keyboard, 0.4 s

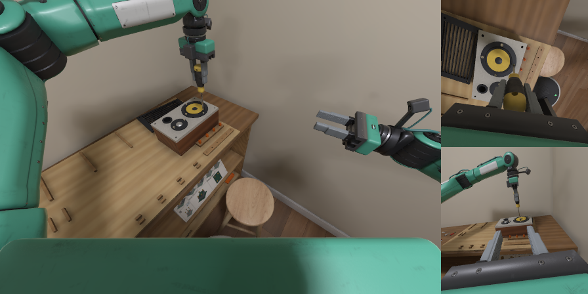R 281 271 318, -87 0 50, 50 0 87, 48. L -76 260 543, 0 100 0, 85 0 -53, 33. Base. Head 0 50. Camera 538, 0 77 63, 100 0 0

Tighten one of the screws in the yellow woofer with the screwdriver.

L> a2 s1 i1 e47 x33
